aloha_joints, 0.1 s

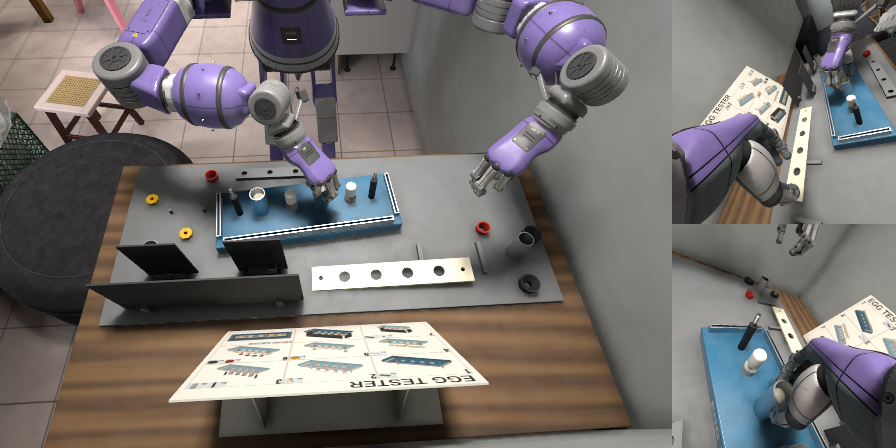R joints 109 26 -87 105 59 -60 39, 507 59 111, 0 0 -100, 70 71 0, 29, tips 15 25 124, 24 69 125, 6 68 125, -10 41 59. L joints 125 56 -85 54 119 -81 -60, 592 376 234, 0 0 -100, -52 85 0, 34, tips 15 -22 125, 23 -72 126, 6 -71 125, -10 -40 66. Torso joints 409. Base. Camera 989 58 797, -49 4 -87, 6 100 1
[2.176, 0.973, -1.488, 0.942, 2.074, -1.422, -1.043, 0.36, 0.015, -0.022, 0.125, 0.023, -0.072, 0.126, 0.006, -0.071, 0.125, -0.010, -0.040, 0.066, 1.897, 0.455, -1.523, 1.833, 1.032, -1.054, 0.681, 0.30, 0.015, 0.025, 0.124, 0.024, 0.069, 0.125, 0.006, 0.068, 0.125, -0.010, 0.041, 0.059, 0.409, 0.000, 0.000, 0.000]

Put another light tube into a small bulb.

[2.176, 0.973, -1.488, 0.942, 2.074, -1.422, -1.043, 0.35, 0.015, -0.022, 0.125, 0.023, -0.072, 0.126, 0.006, -0.071, 0.125, -0.010, -0.040, 0.065, 1.894, 0.455, -1.524, 1.832, 1.030, -1.053, 0.681, 0.35, 0.015, 0.022, 0.124, 0.024, 0.072, 0.125, 0.006, 0.070, 0.126, -0.010, 0.041, 0.059, 0.409, 0.000, 0.000, 0.000]
